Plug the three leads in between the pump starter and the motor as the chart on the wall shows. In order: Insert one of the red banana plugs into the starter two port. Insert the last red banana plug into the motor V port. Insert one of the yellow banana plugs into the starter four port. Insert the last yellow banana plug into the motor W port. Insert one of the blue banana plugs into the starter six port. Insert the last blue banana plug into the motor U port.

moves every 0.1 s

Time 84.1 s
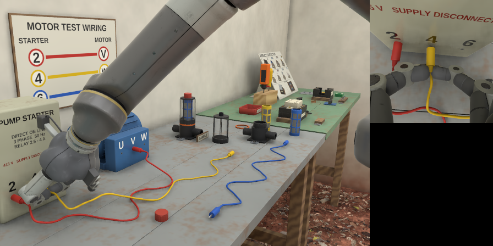C514 R431583422446577535551498586000t500486657i530605671m500509660r470603672e543470371

Rt500520487i500492505m500471477r500493504
Rt500522485i500492504m500468474r500496502
Rt500523483m500465470
R497498503m500465471r500499500
R495498505i500497501r500498500
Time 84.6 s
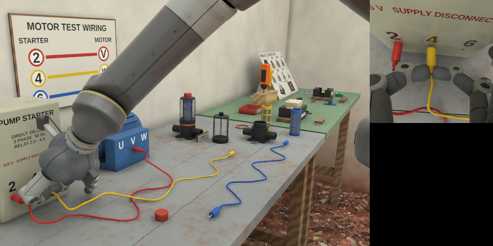C514 R431583422446577534551498586000t500487656i530596676m500508659r470597675e542470371

R493497506
R491497508t500522485r500497501
R489497509
R487496510
R486496512
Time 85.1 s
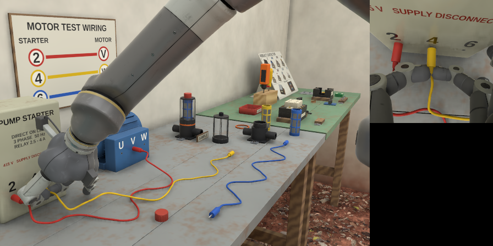C514 R431583422446577534551498586000t500488656i530594676m500508658r470594676e542471372

R486496512
R486496512
R487495513
R486494513500500500500
hold
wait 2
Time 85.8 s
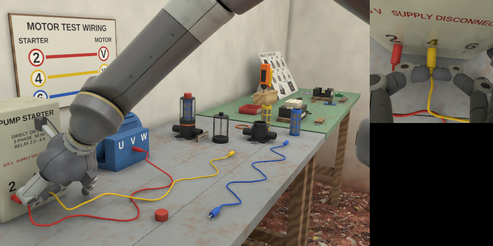C514 R430584422446577535551498586000t500487655i530594676m500508657r470594676e541471372

R488495512
R490496509
R492497507
R494497506
R496497504
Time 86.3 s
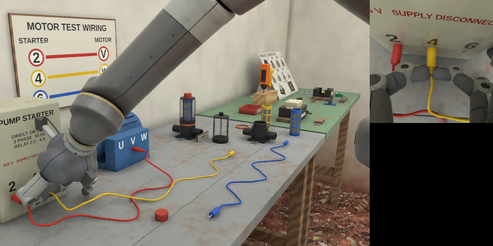C514 R430584422446576535552498586000t500487656i530594676m500508658r470594676e542471371

R498498503
R500498500
R502499498
R504499497
R505499495
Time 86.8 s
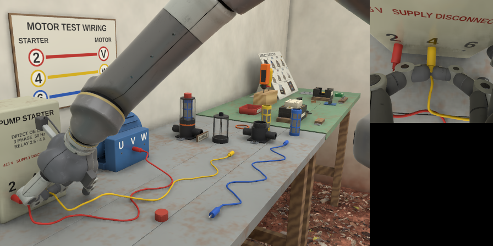C514 R430583422446576535552498585000t500487657i530594676m500508659r470594676e542471370

hold
hold
hold
R503500497t500520486i500503499m500468475r500503499
R502500498t500509493i500514493m500484488r500514493
R503499499t500495500i500519489m500504499r500521488
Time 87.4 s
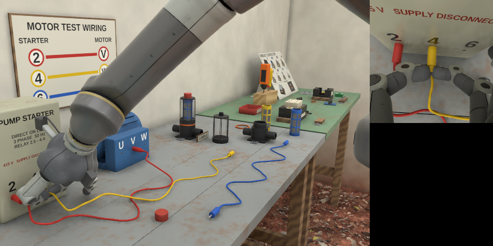C514 R430583422446577535552498586000t500487657i530598675m500509659r470598675e542471371

R505499500t500490502i500521487m500512501r500516490
R505499500t500489502i500518487m500513501r500516489
R505496500t500490501i500512491r500513490
R505487498i500507494m500504500
R507475497t500495500i500504497m500499500
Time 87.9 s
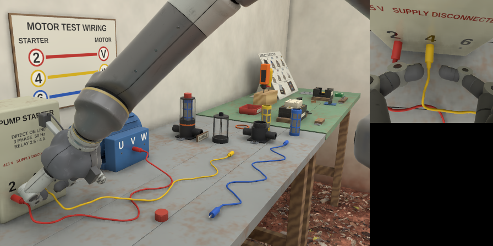C514 R432580421446576535551498586022t500476658i530623659m500522660r470623658e544468370

R513464501500501500500t500499500m500499500
R518458507500504500500t500502500m500499500
R524460516500510499500t500503500
R529466523501515498500
R534477529501518498500
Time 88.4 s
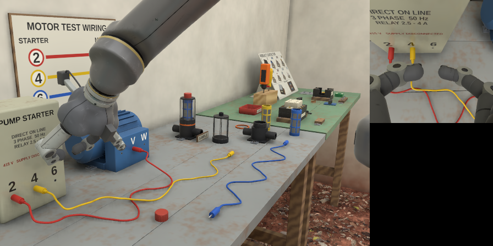C514 R444560427451577541562497578021t500477658i530625657m500521660r470624658e555455366

R537486533501519498500
R539492535502519497500
R539495535502519497500e505505489
R539498535502519498500
R540499536502519498500
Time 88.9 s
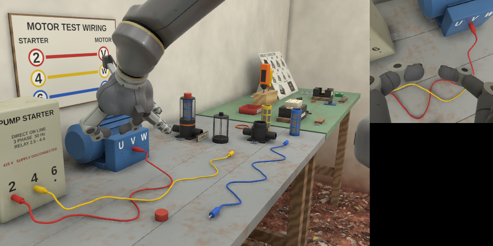C514 R466555445471577556585494552020t500477658i530625657m500521660r470624658e559456360

R540500535501519498500
R540500535501519498500
R539500536501518498500
R539500536501518498500
R539500535501518497500
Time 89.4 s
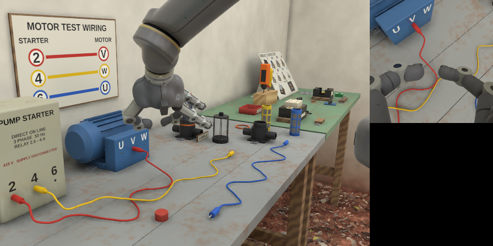C514 R488555464494577563597491521020t500477658i530625657m500521660r470624658e557459359

R539500535502518497500
R539501536502518498500e485509510
R539502536501519498500
R539504536501518498500
R538507535501518498500
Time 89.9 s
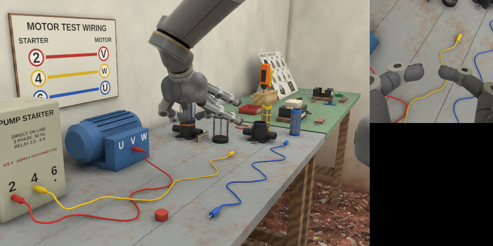C514 R511556484519576562598487486020t500477658i530625657m500521660r470624658e549465365

R538512534501518498500
R536517533501518498500
R532523530501517498500
R528527526501516498500
R522527521501513499500e481523527
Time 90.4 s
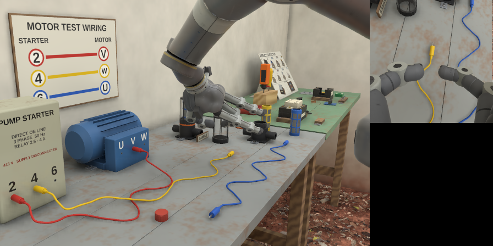C514 R531567500541574553587484454020t500477658i530625657m500521660r470624658e536477379

R517526515500510499500
R512522510500506500500
R509517507
R505509504
hold
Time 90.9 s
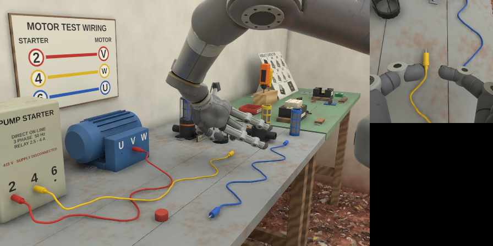C514 R537578506547573549582484445020t500477658i530625657m500521660r470624658e531484386

hold
hold
R502507504500498500500
R505515507500497500500
R507520509500496500500
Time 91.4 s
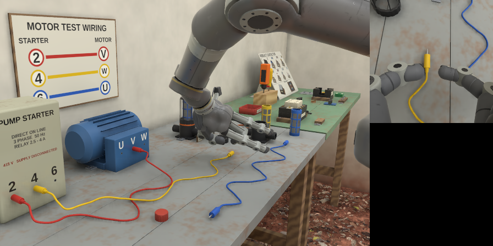C514 R539582508545573551584484448020t500477658i530625657m500521660r470624658e531486387

R506521509500496500500
R504520506
R502517504
R502512502500499500500
R501508501
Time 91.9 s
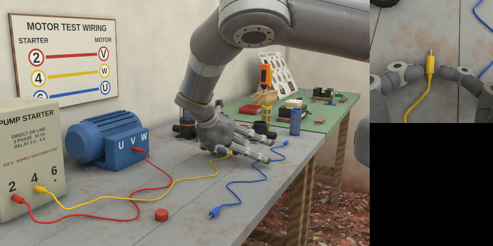C514 R540591510544573552586484451020t500477658i530625657m500521660r470624658e529491390

hold
hold
R501502500500500500500
Rt500502501m500496500
Rt500503501m500495500
Rm500495500
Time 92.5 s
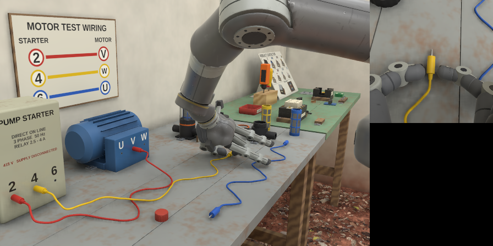C514 R540591510543573553586485451016t500479657i530625657m500518660r470624658e529491390

Rt500504500m500495500
Rm500495500
Rt500503500m500495500
Rt500503501m500495500
Rt500503501m500501500
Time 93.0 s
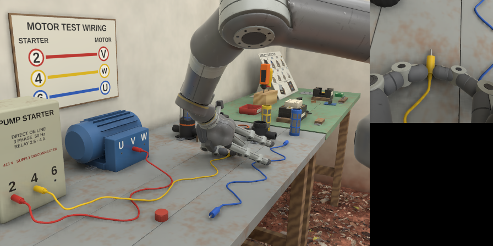C514 R540592510543573552586485451006t500483657i530625657m500512660r470624658e528491390

Rt500501499i500499501m500495497
Rt500507495i500496503m500485490r500497502
Rt500512492i500492506m500476484r500493505
Rt500514491i500492506m500475483r500491508
Rt500515491i500492506m500474483r500493505
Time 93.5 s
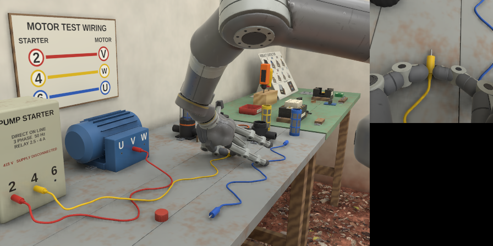C514 R540592510543573552586484451005t500483657i530618662m500512660r470615665e528491390

Ri500492506r500495504
R500500500i500492505m500474482r500494504
R500497500i500492505r500492505
R500493500t500516490i500492505r500493504
R500488500i500492505r500493504
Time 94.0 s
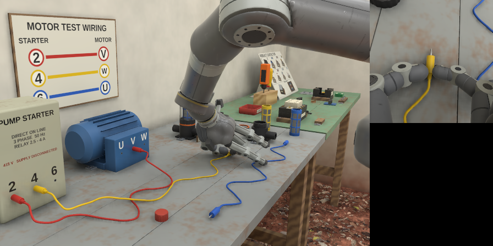C514 R540590510544573552586484451005t500483658i530607670m500511661r470608670e529490390

R500486500t500514491i500492505m500476483r500492504
R500491500t500511494i500491504m500481488r500492505
Rt500508496i500491504m500486492r500491504
Rt500507496m500487492r500493503
Rr500497501
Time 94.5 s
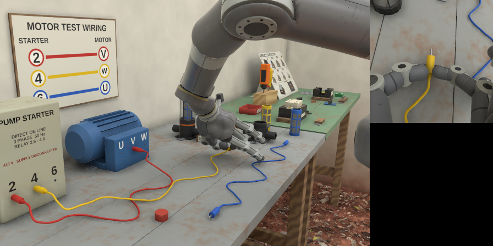C514 R540586510543573552586484451005t500483658i530594676m500511661r470596676e529488390

R500498500t500509495i500500501m500485491r500498501
R496492498500498501500t500511493i500501500m500482488
R492485496500495501500m500481488r500499500
R489485495499490502500t500512493m500480487
R487489494499485503500
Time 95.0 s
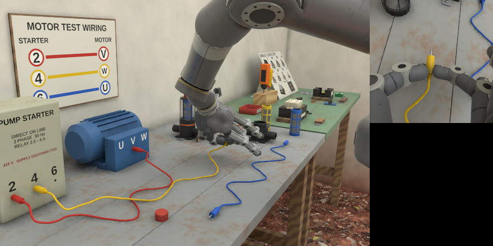C514 R537581509538574555590486458005t500483658i530594677m500511661r470594676e532482387

R485491493499483503500t500514492m500478486
R485492493499482503500t500516490m500475482
R485494494499482503500t500518488m500471479
R484495494499483503500t500520486m500468475
R484495493499483503500t500522485m500465472
